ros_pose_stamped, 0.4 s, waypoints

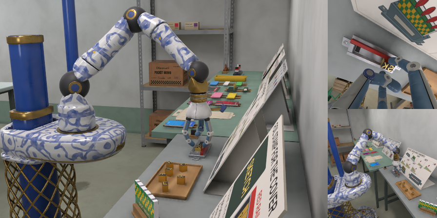R 531 80 44, 2 0 -100, 10 -100 0, 36, tips 0 28 103, 21 12 147, -22 13 147. Base. Camera 945 -1113 467, -41 88 -23, 91 42 -2
pose: {position: {x: 0.5310, y: 0.0803, z: 0.0444}, orientation: {x: -0.999, y: -0.048, z: -0.012, w: 0.001}}
gripper: {position: 0.0360}
thumb: {thumb_x: 0.0000, thumb_y: 0.0281, thumb_z: 0.1026}
index: {index_x: 0.0215, index_y: 0.0122, index_z: 0.1466}
middle: {middle_x: -0.0218, middle_y: 0.0126, middle_z: 0.1466}
base: {forward: 0.0000, left: 0.0000, turn_left: 0.000}

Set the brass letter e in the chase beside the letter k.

pose: {position: {x: 0.5344, y: 0.0268, z: 0.0683}, orientation: {x: -0.999, y: 0.050, z: -0.010, w: 0.003}}
gripper: {position: 0.0358}
index: {index_x: 0.0221, index_y: 0.0126, index_z: 0.1465}
middle: {middle_x: -0.0214, middle_y: 0.0130, middle_z: 0.1463}
base: {forward: 0.0000, left: -0.0001, turn_left: 0.000}
